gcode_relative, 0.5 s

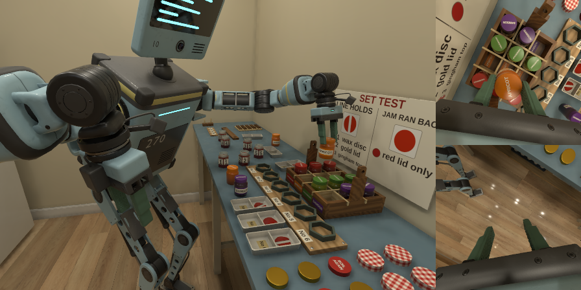R 406 -407 224, 2 19 -98, 99 -10 0, 55. L 662 264 206, 21 -14 -97, -57 -82 0, 46. Base. Camera 706 -630 460, -47 82 -32, 87 49 -1

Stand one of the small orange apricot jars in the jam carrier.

T2 G91 G1 X2.9 Y-3.6 Z-36.3 A0.2 B0.2 C-0.8 S36.6
